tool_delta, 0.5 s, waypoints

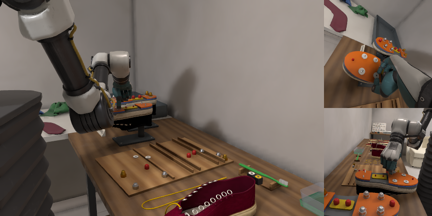R -177 260 1067, 0 100 0, -13 0 99, 8, tips 17 27 106, 19 57 107, 6 44 68, -10 42 60, -21 40 54. Base. Camera 418, 0 24 97, 100 1 0

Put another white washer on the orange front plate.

R500500504500500500498t500501499i500497499m500500500r500500500l500500500 B500500500
